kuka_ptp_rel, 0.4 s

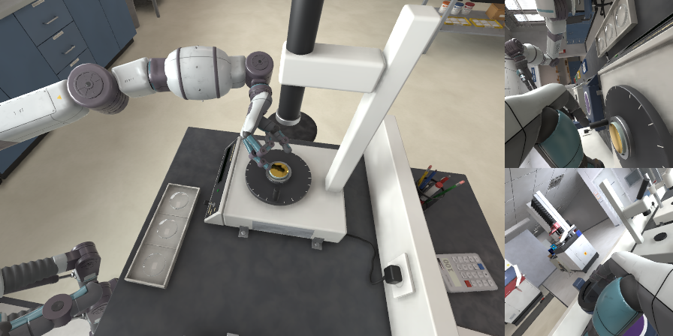R joints 99 116 -13 144 -115 103 -26, 420 -542 417, 91 -25 -34, -28 -96 -2, 119, tips 21 -14 152, 30 130 154, 6 130 155. L joints 140 -10 -123 24 -164 -91 -162, 866 -302 182, 15 -86 -49, 98 17 -1, 42, tips 22 -15 153, 22 -101 155, 8 -55 93. Torso joints 287. Camera 553 -609 701, 36 48 -80, 81 -59 1

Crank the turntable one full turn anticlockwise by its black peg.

R: PTP_REL {A1 0.38, A2 0.06, A3 -0.62, A4 -0.08, A5 -0.16, A6 -0.27, A7 -0.11}
L: PTP_REL {A1 2.54, A2 3.76, A3 0.26, A4 6.30, A5 0.05, A6 1.71, A7 -0.41}
L: GRIP(42.1)
